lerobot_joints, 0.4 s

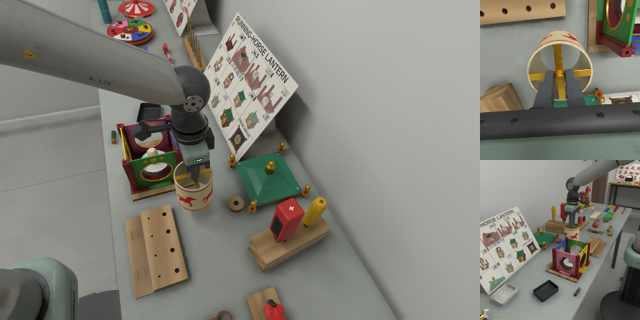R joints 32 19 -47 111 16 57 3, 174 -420 175, 0 1 -100, 100 0 0, 14. Torso joints 442. Base. Camera -187 -355 684, 55 -27 -79, -35 -93 8
{"j1.pos": 32.3, "j2.pos": 18.5, "j3.pos": -47.4, "j4.pos": 111.4, "j5.pos": 16.2, "j6.pos": 57.3, "j7.pos": 2.9, "grip.pos": 13, "t1.pos": 442.1, "forward.pos": 0.0, "left.pos": 0.0, "turn_left.pos": 0.0}

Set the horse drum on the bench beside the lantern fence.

{"j1.pos": 36.4, "j2.pos": 24.5, "j3.pos": -44.0, "j4.pos": 113.3, "j5.pos": 21.9, "j6.pos": 50.7, "j7.pos": -1.9, "grip.pos": 0, "t1.pos": 442.1, "forward.pos": -0.1, "left.pos": -0.1, "turn_left.pos": 0.0}
